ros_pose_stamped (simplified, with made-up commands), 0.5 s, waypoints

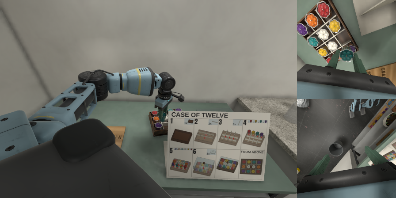R 330 -302 250, -1 1 -100, 0 100 1, 110. L 530 346 133, 0 1 -100, -99 -11 0, 40. Base. Head 42 35. Camera 92 59 600, 61 55 -57, 67 -74 0
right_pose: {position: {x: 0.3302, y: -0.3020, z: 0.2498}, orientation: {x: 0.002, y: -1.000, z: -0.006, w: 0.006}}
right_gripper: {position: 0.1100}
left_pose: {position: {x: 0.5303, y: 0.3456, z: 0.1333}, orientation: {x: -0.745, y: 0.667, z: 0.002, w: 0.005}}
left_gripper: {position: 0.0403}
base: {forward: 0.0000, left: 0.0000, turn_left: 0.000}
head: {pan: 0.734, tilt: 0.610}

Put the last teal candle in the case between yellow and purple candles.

right_pose: {position: {x: 0.3298, y: -0.3017, z: 0.2503}, orientation: {x: 0.002, y: -1.000, z: -0.007, w: 0.005}}
left_pose: {position: {x: 0.5522, y: 0.3211, z: 0.1191}, orientation: {x: -0.745, y: 0.667, z: 0.000, w: 0.007}}
left_gripper: {position: 0.0325}
